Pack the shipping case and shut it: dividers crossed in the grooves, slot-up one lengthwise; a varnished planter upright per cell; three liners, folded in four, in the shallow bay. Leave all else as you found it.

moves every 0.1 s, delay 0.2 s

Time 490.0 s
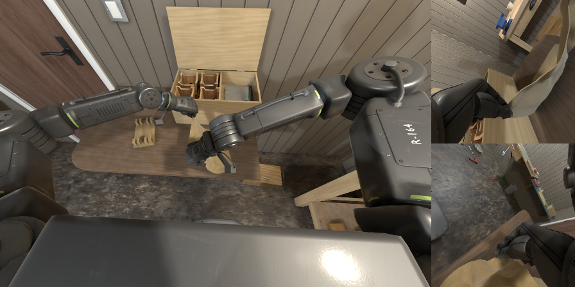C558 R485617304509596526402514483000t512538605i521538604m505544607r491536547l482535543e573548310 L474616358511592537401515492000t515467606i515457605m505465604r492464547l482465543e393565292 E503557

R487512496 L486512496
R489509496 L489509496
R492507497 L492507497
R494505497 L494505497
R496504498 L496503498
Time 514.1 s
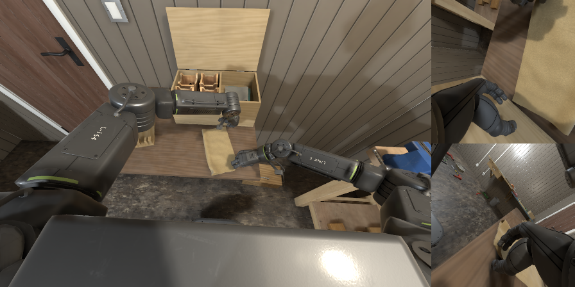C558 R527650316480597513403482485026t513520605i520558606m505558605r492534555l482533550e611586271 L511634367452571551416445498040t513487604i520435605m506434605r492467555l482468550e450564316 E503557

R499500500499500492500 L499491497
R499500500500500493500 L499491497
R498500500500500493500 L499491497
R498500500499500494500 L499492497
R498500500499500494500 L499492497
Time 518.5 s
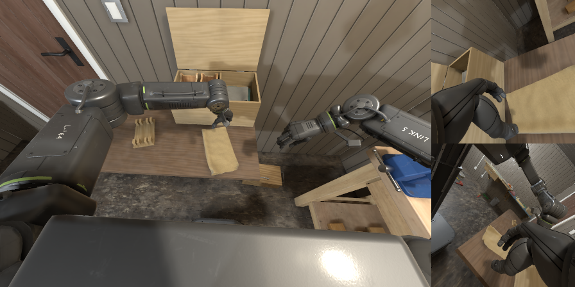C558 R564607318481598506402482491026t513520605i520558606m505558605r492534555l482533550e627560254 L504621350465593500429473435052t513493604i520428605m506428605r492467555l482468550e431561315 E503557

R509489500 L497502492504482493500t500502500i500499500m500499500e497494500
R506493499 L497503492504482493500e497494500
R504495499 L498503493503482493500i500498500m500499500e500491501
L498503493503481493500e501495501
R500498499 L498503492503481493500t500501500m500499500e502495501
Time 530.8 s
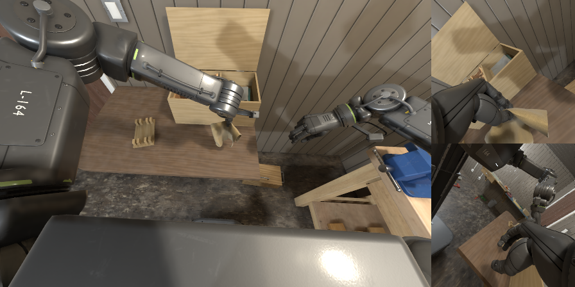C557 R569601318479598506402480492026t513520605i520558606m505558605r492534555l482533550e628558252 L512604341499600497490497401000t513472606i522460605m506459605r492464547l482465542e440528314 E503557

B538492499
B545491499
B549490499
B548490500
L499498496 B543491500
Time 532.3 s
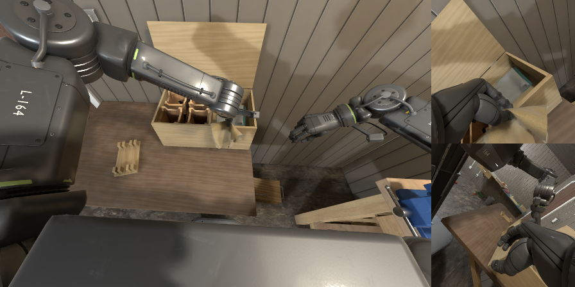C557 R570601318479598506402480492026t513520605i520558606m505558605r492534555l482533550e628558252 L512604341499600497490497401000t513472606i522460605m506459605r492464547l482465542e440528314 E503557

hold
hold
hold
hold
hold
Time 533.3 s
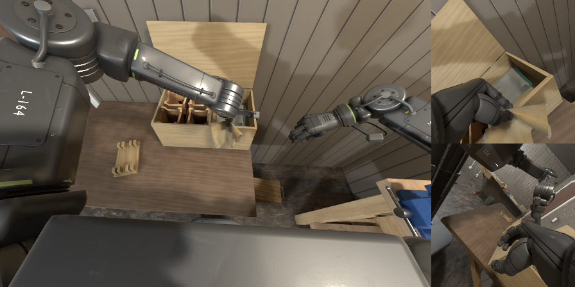C558 R569601318479598506402480492026t513520605i520558606m505558605r492534555l482533550e628558252 L512604341499600497490497401000t513472606i522460605m506459605r492464547l482465542e440528314 E503557

hold
hold
hold
hold
hold
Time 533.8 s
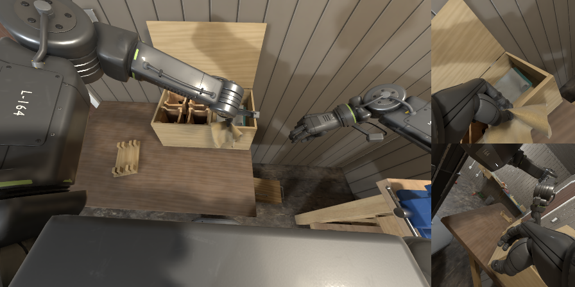C558 R569601318479598506402480492026t513520605i520558606m505558605r492534555l482533550e628558252 L512604341499600497490497401000t513472606i522460605m506459605r492464547l482465542e440528314 E503557

hold
hold
L500499501
L500498503499499500500
L501497506498498500500
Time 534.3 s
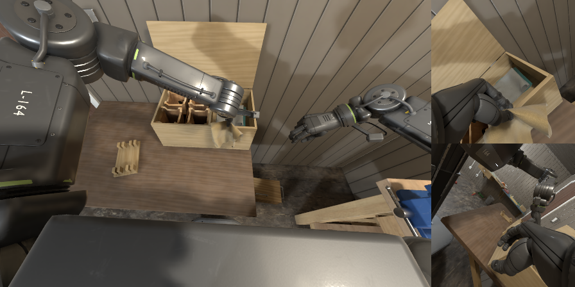C558 R569601318479598506402480492026t513520605i520558606m505558605r492534555l482533550e628558252 L512604341499600497490497401000t513472606i522460605m506459605r492464547l482465542e440528314 E503557

L502495508497497500500
L504493512496496500500
L505492515496496500500
L506493518495495499500
L506494521495494499500
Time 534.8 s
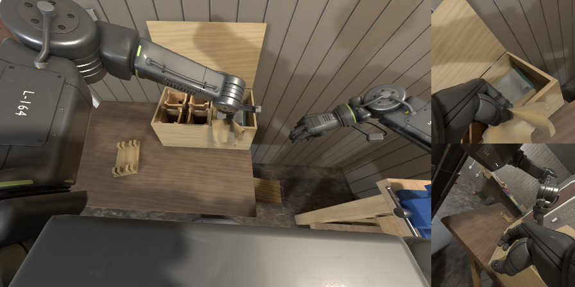C558 R569601318479598506402480492026t513520605i520558606m505558605r492534555l482533550e628558252 L513603344499600493493493401000t513472606i522460605m506459605r492464547l482465542e442528314 E503557

L506496523494494499500
L505499525495495500500
L504502525495495500500
L503504524496496500500e516511503
L503505522496496500500e515511502
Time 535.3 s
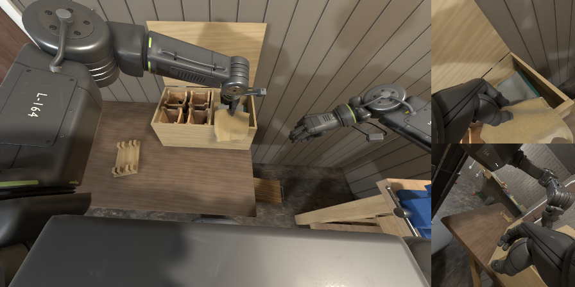C558 R569601318479598506402480492026t513520605i520558606m505558605r492534555l482533550e627558252 L516601354500599485501485401000t513472606i522460605m506459605r492464547l482465542e446532315 E503557

L502505520497497499500e514510502
L502505516497498499500
L501504512498498499500
L500502509
L500501506500499500500
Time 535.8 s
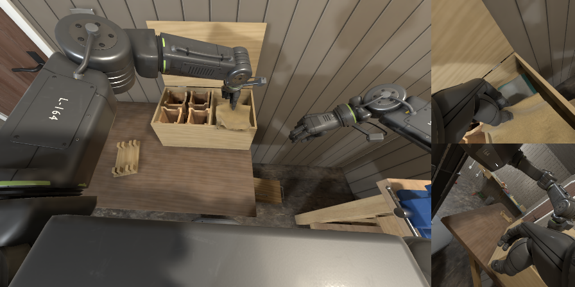C558 R569601318479598506402480492026t513520605i520558606m505558605r492534555l482533550e627557252 L517603362501598479505479402000t513472606i522460605m506459605r492464547l482465542e451536316 E503557

hold
hold
L499500499500500500500
hold
hold
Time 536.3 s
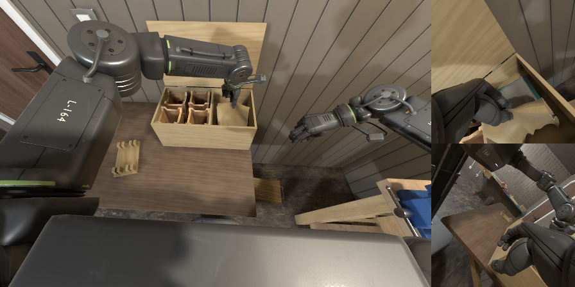C558 R569601318479598506402480492026t513520605i520558606m505558605r492534555l482533550e627557252 L518604364502598478506478403000t513472606i522460605m506459605r492464547l482465542e453537316 E503557

hold
L499499499
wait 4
L499500500
L499501502
L499502504499500500500
L499504506
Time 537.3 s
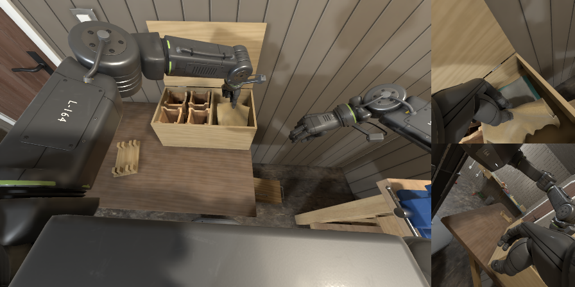C558 R569601318479598506402480492026t513520605i520558606m505558605r492534555l482533550e627557252 L518604365502598478506478403000t513472606i522460605m506459605r492464547l482465542e453537316 E503557

L499505509
L499507511499501500500
L499509514498501500500
L499510515
L499511516
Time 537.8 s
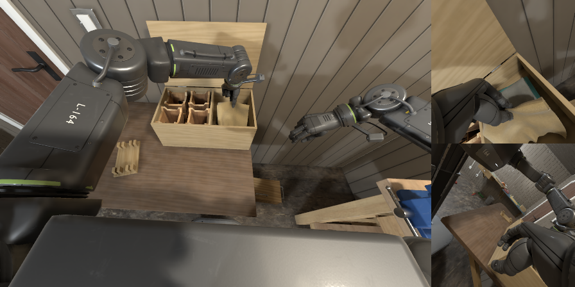C558 R569601318479598506402480492026t513520605i520558606m505558605r492534555l482533550e627557252 L518607369501597476506476403000t513472606i522460605m506459605r492464547l482465542e455541317 E503557

L499511516499501499500
L499512514
Re499501502 L499513513e515522499
Re500501502 L499514512e515525498
L500515511e516527498
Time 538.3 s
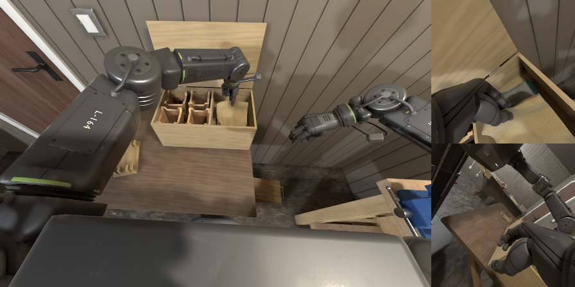C558 R569601318479598506402480492026t513520605i520558606m505558605r492534555l482533550e627558252 L518612376502596474505474404000t513472606i522460605m506459605r492464547l482465542e460548317 E503557

L499514510500500500500e515525496
L499513508500501500500
L499512505500502500500
L499510504500502500500
L499508502499502500500
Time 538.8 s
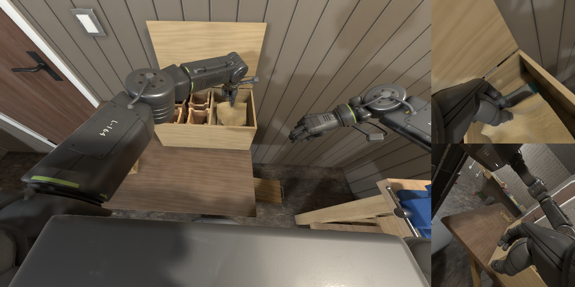C558 R569601318479598506402480492026t513520605i520558606m505558605r492534555l482533550e627557252 L518618380501596473503473404000t513472606i522460605m506459605r492464547l482465542e465556315 E503557

L499505501
L499503500500501500500
hold
hold
L498499498
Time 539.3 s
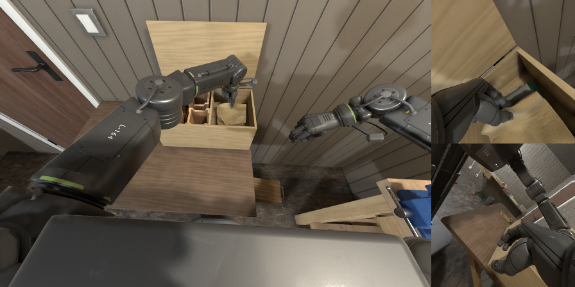C558 R569601318479598506402480492026t513520605i520558606m505558605r492534555l482533550e627557252 L518620381500596472502472404000t513472606i522460605m506459605r492464547l482465542e469559314 E503557

hold
hold
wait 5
Lt502477491i495508496m498508495r500500501l500500501
Lt500489495i498499499m499498498
Lt500503499i499487501m499487500r500501504l501502504
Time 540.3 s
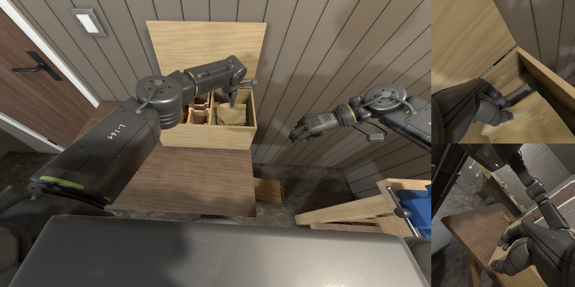C558 R569601318479598506402480492026t513520605i520558606m505558605r492534555l482533550e627557252 L518620381500596473502473404000t513472605i521459605m507459605r492464547l482465543e468558314 E503557

Lt499510499i499483500m500485500r500502505l501502506
Lt500512500i499483500m499484500r500501504
Lt500508500i499490500m499492500
Li500497500r500500502
Ll500500501
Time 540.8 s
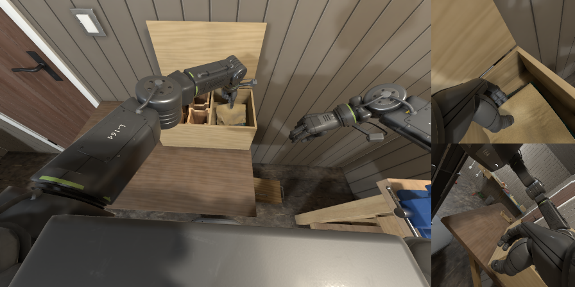C558 R569601318479598506402480492026t513520605i520558606m505558605r492534555l482533550e627557252 L518620381500596473502473404027t513480604i520441605m505441605r492465552l482467549e468558314 E503557

Lr500500502
hold
Lt500499500r500500501
Lr500501501
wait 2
L498497498t500502500i500498500m500498500
L498496498t500504500i500497500m500497500
L499495499i500496500m500497500
L499495499t500503500m500498500
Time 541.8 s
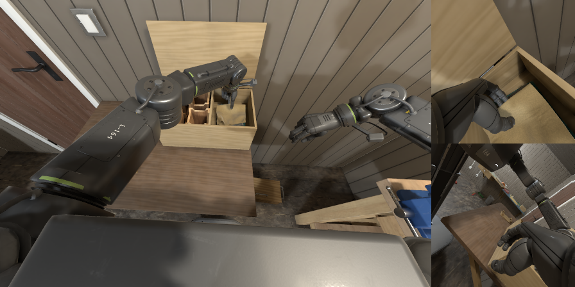C558 R569601318479598506402480492026t513520605i520558606m505558605r492534555l482533550e627557252 L518620381500596473502473404030t513482604i520439605m505439605r492466555l482467550e468558314 E503557

L499494499
L498493499m500499500
L498491499
L499489499
L499488499
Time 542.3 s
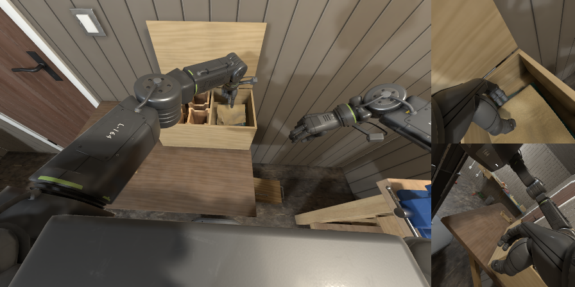C558 R569601318479598506402480492026t513520605i520558606m505558605r492534555l482533550e627557252 L518618382500596472502472404035t513485604i520437605m505436605r492466555l482467550e468557315 E503557

L499488498
L498488497
L498487497
L497486496501501500500
L497485495502501500500
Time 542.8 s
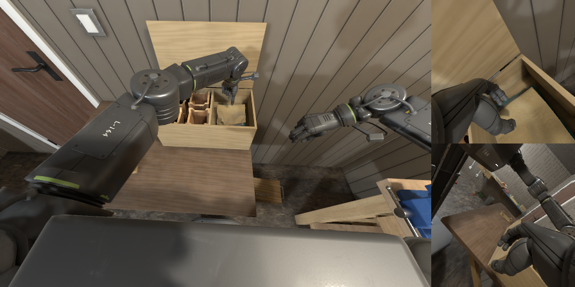C558 R569601318479598506402480492026t513520605i520558606m505558605r492534555l482533550e627557252 L518613382500596473502473404036t513485604i520437605m505436605r492466555l482467550e467555315 E503557

L496483492503502500500
L496480490504502500500
L494477488505503500500
L492476486505504499500
L490475484505504499500
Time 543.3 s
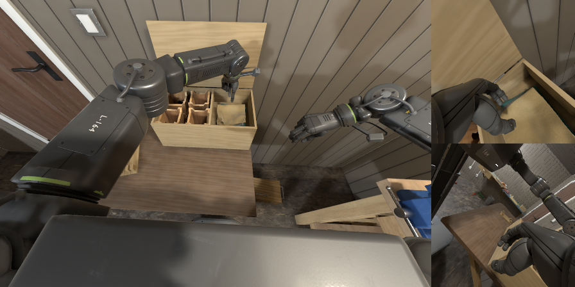C558 R569601318479598506402480492026t513520605i520558606m505558605r492534555l482533550e627557252 L517605379499598478499478402036t513485604i520437605m505436605r492466555l482467550e459549317 E503557

L488475484505504499500
L488476484505504500500
L488478485505504500500
L489482486504504500500
L490484488503503500500
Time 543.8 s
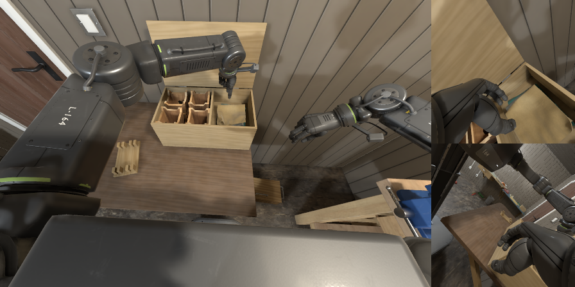C558 R569601318479598506402480492026t513520605i520558606m505558605r492534555l482533550e628557252 L514596374499599485493485401036t513485604i520437605m505436605r492466555l482467550e447543317 E503557

L492487490502503500500e488490498
L494489492502502500500e492489498
L495492494e496488498
L496495496501501499500e497489498
L497497497
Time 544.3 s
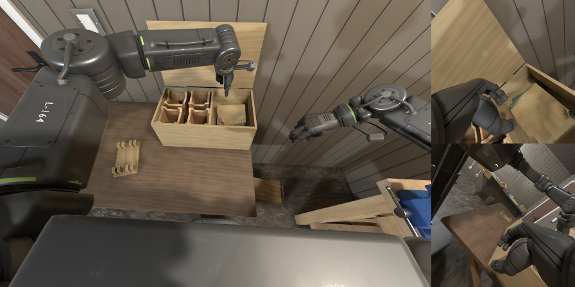C558 R569601318479598506402480492026t513520605i520558606m505558605r492534555l482533550e628557252 L511591370499599489490489401036t513485604i520437605m505436605r492466555l482467550e441538316 E503557

L498498498
L498499499500500500500
L499499499
hold
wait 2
L498498499
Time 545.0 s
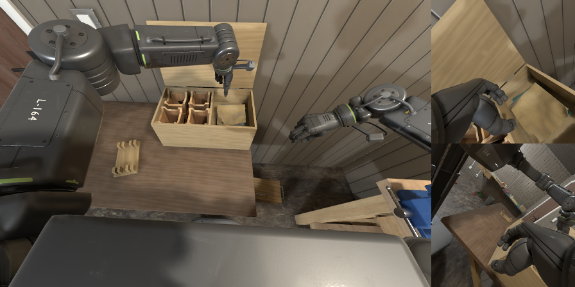C558 R569601318479598506402480492026t513520605i520558606m505558605r492534555l482533550e628557252 L510591370499599489489489401036t513485604i520437605m505436605r492466555l482467550e440536316 E503557

L496497500
L494494500501500500500
L492491500502500500500
L489488501503500500500
L486485501503500499500t500499500i500501500
L483482502504500499500m500501500
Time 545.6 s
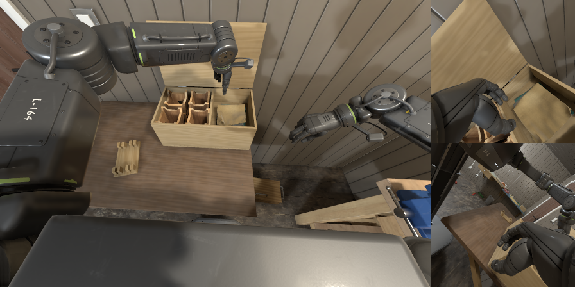C558 R569601318479598506402480492026t513520605i520558606m505558605r492534555l482533550e628557252 L508588370499600491489491401036t513485604i520437605m505436605r492466555l482467550e438535315 E503557

L480478503504500499500t500500501m501500500
L477475504505501500500m500501500
L474472504506501500500m500500501
L471468505507500499500t500499500m500501500
L468465505507500499500t500498499e474485488
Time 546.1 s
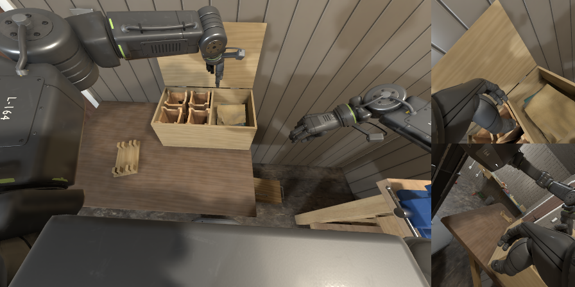C558 R569601318479598506402480492026t513520605i520558606m505558605r492534555l482533550e628557252 L499578372500600499488499401035t513485605i520438605m505437606r492466555l482467550e430531313 E503557

L467464506508500499500i500501500m500501500
L466464506508500499500
L466464507508501499500i500501500m500501500
L466464507508501499500t500501500
L465465509508500499500t500496500i499502500m500503499r500500499
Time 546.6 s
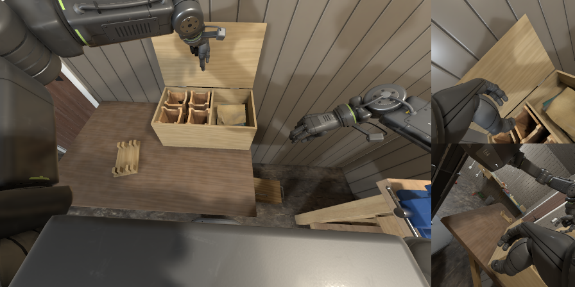C558 R570601318479598506402480492026t513520605i520558606m505558605r492534555l482533550e628557252 L488565376501600509488509401032t513483604i520438605m505438605r492466555l482467550e419526308 E503557

L464467511508500499500t500499500i500501500m500501500r499500500
L463469513507500499500t500496500i500502500m500502500r500500499e481495487
L462472515507500500500t500501500i500499500m500499500r500500501
L461474517507500500500
L461476518507500499500i500499500m500499500
